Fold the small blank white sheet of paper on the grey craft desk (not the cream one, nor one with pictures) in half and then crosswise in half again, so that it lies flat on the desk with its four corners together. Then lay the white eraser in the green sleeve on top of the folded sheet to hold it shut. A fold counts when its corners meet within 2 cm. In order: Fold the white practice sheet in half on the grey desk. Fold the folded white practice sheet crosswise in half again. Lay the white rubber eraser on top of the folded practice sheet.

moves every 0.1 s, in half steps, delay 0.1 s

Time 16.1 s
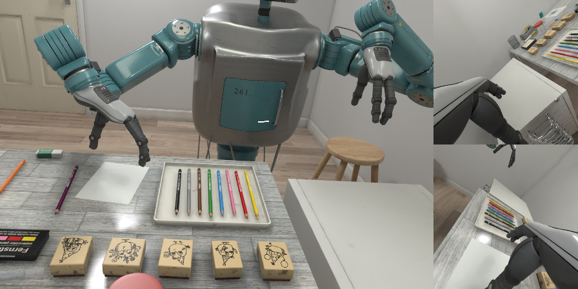C525 R455578399501600499595498469096t515484621i521609623m504610624e424566464 L590554428500600500494500600096t515512623i521394624m504394625e648546465

R500496500500468500500e499468482
R500496500500472500500e499470487
R500496500500478500500
R500498500500486500500e499484491
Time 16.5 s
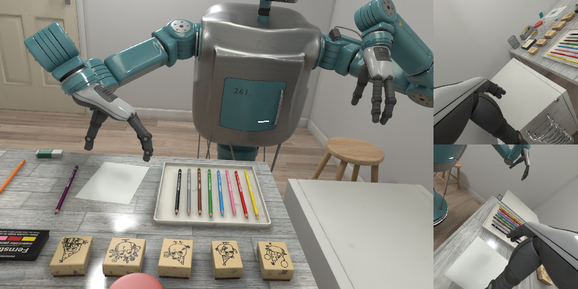C525 R455577399501600500599499490096t515484621i521609623m504610624e424560461 L590554428500600500494500600096t515512623i521394624m504394625e648546465

R500500500500492500500
hold
hold
hold
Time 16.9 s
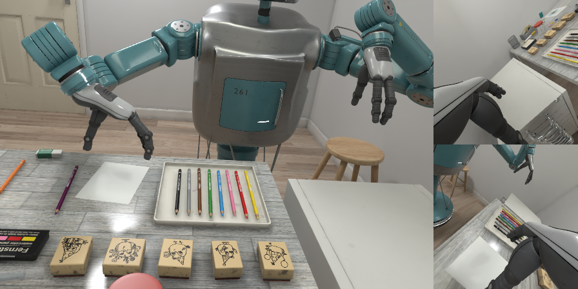C525 R455577399501600500600499493096t515484621i521609623m504610624e424559460 L590554428500600500494500600096t515512623i521394624m504394625e648546465

hold
R499512498500502500500t500498499i500502499m500501499
R497524495
R494538494502502499500
R495546496502502499500m500501499
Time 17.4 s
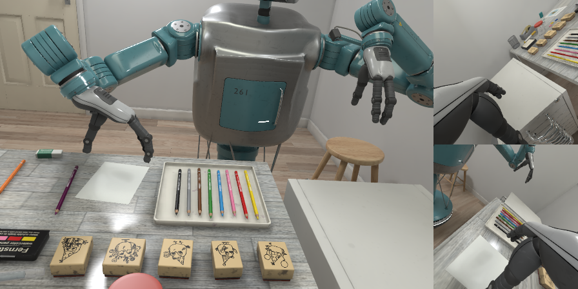C525 R455581398502600500600498493096t515483621i521611622m504611623e424560461 L590554428500600500494500600096t515512623i521394624m504394625e648546465

R496546498
R499538498500502500500
R499528498
R500518500
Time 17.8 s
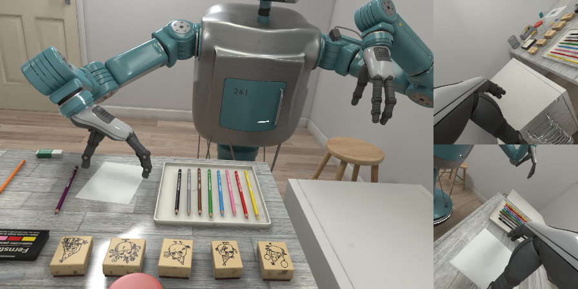C525 R454589398502600501600498491096t515483621i521611622m504612622e424564462 L590554428500600500494500600096t515512623i521394624m504394625e648546465

R500510500
hold
hold
hold
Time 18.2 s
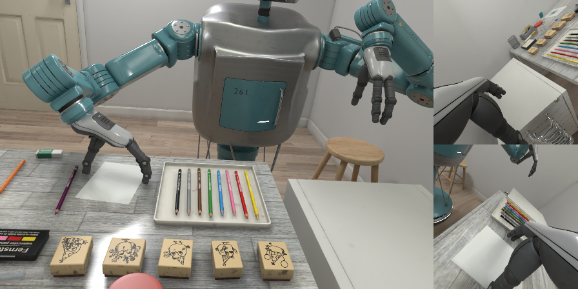C525 R454591398502600500600498491096t515483621i521611622m504612622e424564463 L590554428500600500494500600096t515512623i521394624m504394625e648546465

R500502500
R500506500
R500508500
R500508500
R500508500
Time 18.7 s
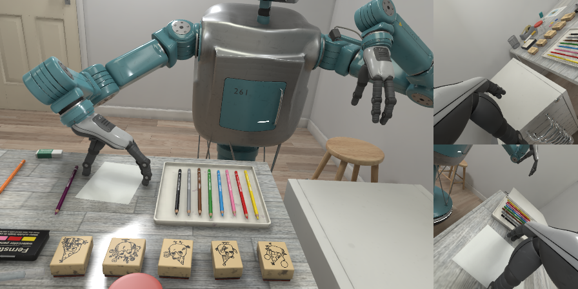C525 R454593398502600500600498491096t515483621i521611622m504612622e424565463 L590554428500600500494500600096t515512623i521394624m504394625e648546465

R500510500
R500510500
R500500500
hold
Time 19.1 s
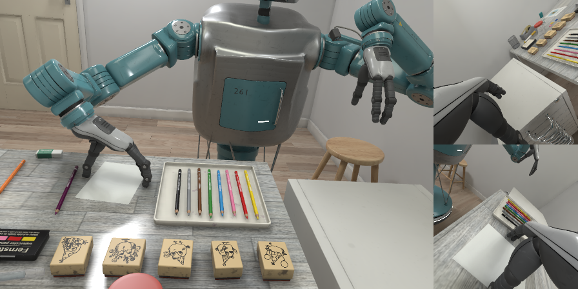C525 R454593398502600500600498491096t515482620i521611622m504612622e424565463 L590554428500600500494500600096t515512623i521394624m504394625e648546465

hold
Rt500500499
hold
hold
Rt500501501i500496502m500499501
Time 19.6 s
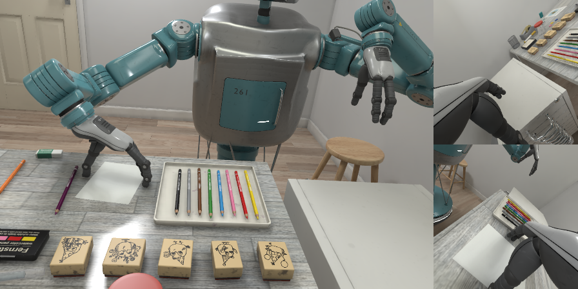C525 R454593398502600500600498491096t515482620i521611622m504612622e424565463 L590554428500600500494500600096t515512623i521394624m504394625e648546465

R500508500t500507504i500490504m500493503
R500516500t500510505i500485504m500488503
R498520501t500512504i500487502m500488503
R498518501t500515503i500490500m500487502
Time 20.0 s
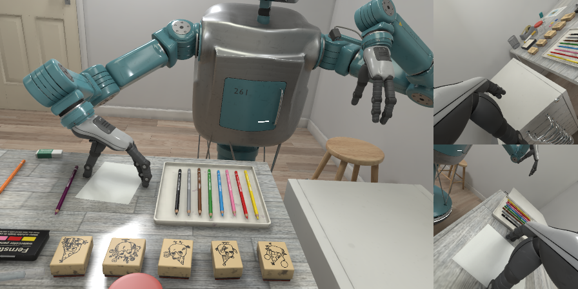C525 R454593398503600499600497491096t515484621i521601625m504610623e424565463 L590554428500600500494500600096t515512623i521394624m504394625e648546465

R498516501i500487501
R498514501t500513503i500485501
Rt500510502i500485500m500490501
R498514501t500507502i500498500m500486501
